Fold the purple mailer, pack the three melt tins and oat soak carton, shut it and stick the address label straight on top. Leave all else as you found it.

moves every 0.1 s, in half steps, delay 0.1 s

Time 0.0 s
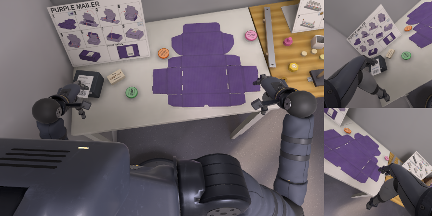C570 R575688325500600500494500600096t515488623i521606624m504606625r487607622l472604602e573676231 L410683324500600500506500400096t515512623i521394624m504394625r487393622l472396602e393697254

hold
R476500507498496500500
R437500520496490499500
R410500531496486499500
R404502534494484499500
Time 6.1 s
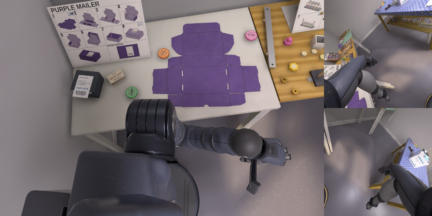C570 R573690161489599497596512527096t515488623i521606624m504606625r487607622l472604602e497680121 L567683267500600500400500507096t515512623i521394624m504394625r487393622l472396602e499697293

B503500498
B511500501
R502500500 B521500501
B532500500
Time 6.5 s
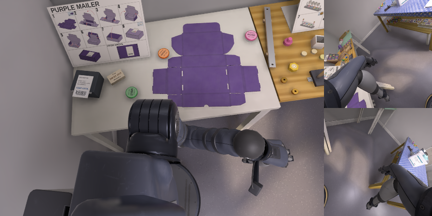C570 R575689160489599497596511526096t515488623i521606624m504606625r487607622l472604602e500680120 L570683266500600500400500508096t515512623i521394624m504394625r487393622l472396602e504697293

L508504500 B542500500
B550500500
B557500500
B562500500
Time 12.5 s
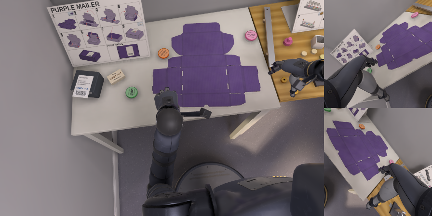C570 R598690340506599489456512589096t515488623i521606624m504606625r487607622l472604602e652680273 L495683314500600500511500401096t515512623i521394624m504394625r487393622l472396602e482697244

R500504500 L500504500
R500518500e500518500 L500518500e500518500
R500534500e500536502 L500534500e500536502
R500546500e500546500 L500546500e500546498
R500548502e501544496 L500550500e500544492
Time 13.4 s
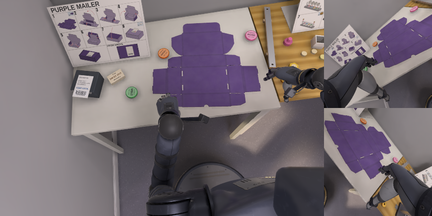C570 R598704340505599489456512589096t515488623i521606624m504606625r487607622l472604602e652693272 L495697314500600500511500401096t515512623i521394624m504394625r487393622l472396602e482710242

hold
hold
hold
hold
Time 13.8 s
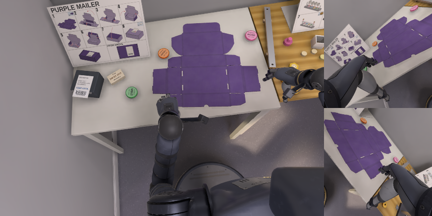C570 R598704340506599489456512589096t515488623i521606624m504606625r487607622l472604602e652694273 L495698314500600500511500401096t515512623i521394624m504394625r487393622l472396602e482712244

Lt505497501i500497499m500499500
Lt534476501i501487494m500492499r500497499
Lt557446489i503478488m500478495r499488496l498496497
Lt553420469i505468477m500465486r497476488l494493495
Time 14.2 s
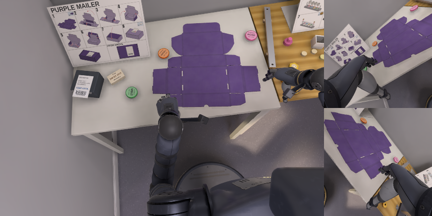C570 R598705340506599489456512589096t515488623i521606624m504606625r487607622l472604602e652695273 L495698314500600500511500401096t536500625i522387621m504389625r487391621l472396602e482712244

Lt515412454i504475479m500468484r496473484l491487489
Lt485433461i503485486m501480486r497481487l490484486
Lm501490491r498488490l494489489
Lt489490495i501499499m500497496
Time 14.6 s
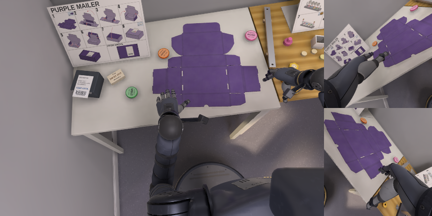C570 R598705340506599489456512589096t515488623i521606624m504606625r487607622l472604602e652695273 L495698314500600500511500401032t567404578i526360601m504353608r484363605l463383592e482712244

Lt495502506i501504504m500518512r500507505l499499499
Lt493511513i502513512m500575517r502549520l502522512
Lt484516516i503519515m501605481r506593498l510564507
Lt476519512i502524515m501583445r507590452l516579475
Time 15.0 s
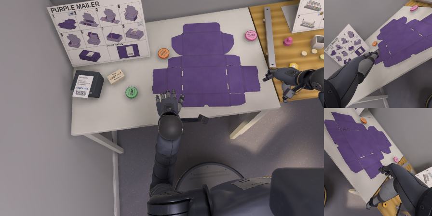C570 R598705340506599489456512589096t515488623i521606624m504606625r487607622l472604602e652695273 L495698314500600500511500401006t555405586i528368609m504400626r484390619l463394600e482712244

Lt482512506m501536446r504553442l512554453
Lt489506502i499511505m500505474l507517458
Lt498503500m500500493l503500481
Lt499503501m500499495r500499494
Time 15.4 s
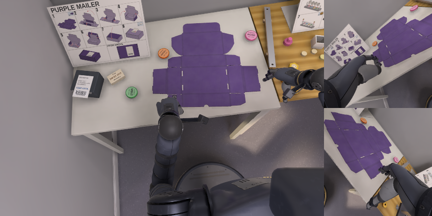C570 R598705340506599489456512589096t515488623i521606624m504606625r487607622l472604602e652695273 L495698314500600500511500401000t533420595i529389621m505460568r490464564l477463558e482712244

R498502512 L494504519500504500500t500502501l501500498e475494511
R493508535500504500500 L481512553498512500500t500502501r500498496e451484531
R487512555500506500500 L469520582496518501500t500501500r500499499e454480546
R486514560500506500500 L465522593494520501500
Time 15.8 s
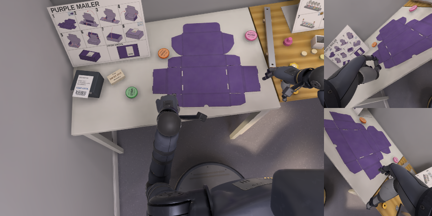C570 R597706345505599489458512590096t515488623i521606624m504606625r487607622l472604602e649695277 L492700321499600499505499400000t533422595i529390622m505459564r490462559l478463555e475709249

R488514559500504500500 L467522591496520499500
R491512557500506500500 L468520587496518499500
R491512555502506500500 L469518586496518501500
R491514557502506500500 L468520589496520501500
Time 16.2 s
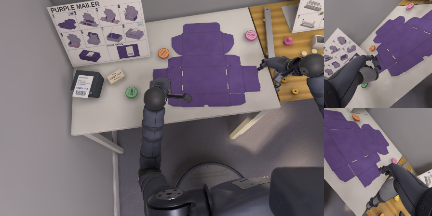C570 R595708357505599488462513591096t515488623i521606624m504606625r487607622l472604602e643694284 L485705341499600494491494401000t533422595i529390622m505459564r490462559l478463555e470704261

R488518559500506500500 L467522591498520500500
R489520557500506500500 L468522589498520500500
R490524549 L468522589498520502500
R494528542502504500500 L470526590498520502500
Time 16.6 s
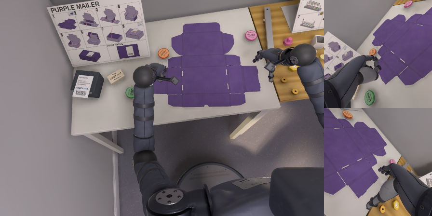C570 R592713370504599488465513593096t515488623i521606624m504606625r487607622l472604602e637692291 L478709360498600491476490403000t533422595i529390622m505459564r490462559l478463555e467696274

R497534534 L473534582498516502500
R498542528 L480544569498512500500
R497548524 L489558553500508500500
R500550520 L498574538
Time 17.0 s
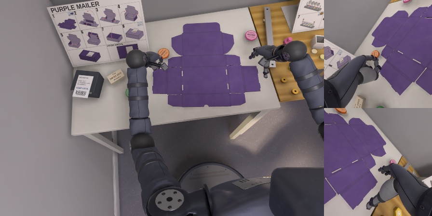C570 R592719376504599488467513593096t515488623i521606624m504606625r487607622l472604602e634692293 L473716374496599488467488406000t533422595i529390622m505459564r490462559l478463555e467689283

R501540515 L501564525
L500534510
R500504500 L502508502
hold
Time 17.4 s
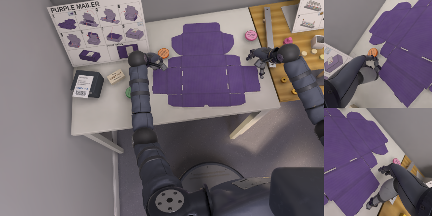C570 R591727380504599488467512593096t515488623i521606624m504606625r487607622l472604602e632693293 L472728380496599489465488407000t533422595i529390622m505459564r490462559l478463555e469688286

hold
hold
R500514498 L500516498
R501528496 L501530496
